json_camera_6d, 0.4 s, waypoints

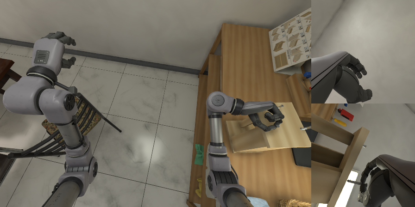R 433 87 481, 55 78 -29, 80 -59 -10, 0, tips 16 37 108, 21 53 109, 5 44 67, -12 41 60, -27 38 55. L -293 -183 474, -4 -40 91, -9 91 40, 36, tips 15 -21 124, 23 -72 125, 5 -73 125, -13 -72 122, -34 -74 110. Base. Head 0 66. Camera 1571, 0 -41 -91
{"right": {"position": [0.433, 0.087, 0.481], "rotation": [0.251, 0.178, 0.951, 0.799, -0.593, -0.100], "gripper": 0.000, "thumb": [0.016, 0.037, 0.108], "index": [0.021, 0.053, 0.109], "middle": [0.005, 0.044, 0.067], "ring": [-0.012, 0.041, 0.060], "little": [-0.027, 0.038, 0.055]}, "left": {"position": [-0.293, -0.183, 0.474], "rotation": [0.995, 0.069, 0.070, -0.091, 0.913, 0.399], "gripper": 0.036, "thumb": [0.015, -0.021, 0.124], "index": [0.023, -0.072, 0.125], "middle": [0.005, -0.073, 0.125], "ring": [-0.013, -0.072, 0.122], "little": [-0.034, -0.074, 0.110]}, "base": [0.000, 0.000, 0.000], "head": [0.000, 1.150]}

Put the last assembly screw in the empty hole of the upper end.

{"right": {"position": [0.433, 0.091, 0.489], "rotation": [0.250, 0.179, 0.951, 0.799, -0.593, -0.098], "gripper": 0.000, "thumb": [0.016, 0.040, 0.106], "index": [0.021, 0.051, 0.108], "middle": [0.005, 0.044, 0.067], "ring": [-0.012, 0.041, 0.060], "little": [-0.028, 0.038, 0.055]}, "left": {"position": [-0.293, -0.182, 0.474], "rotation": [0.995, 0.068, 0.069, -0.090, 0.913, 0.398], "gripper": 0.036, "thumb": [0.015, -0.021, 0.124], "index": [0.023, -0.072, 0.125], "middle": [0.005, -0.074, 0.125], "ring": [-0.013, -0.073, 0.122], "little": [-0.033, -0.074, 0.110]}, "base": [0.000, 0.000, 0.000], "head": [-0.001, 1.150]}
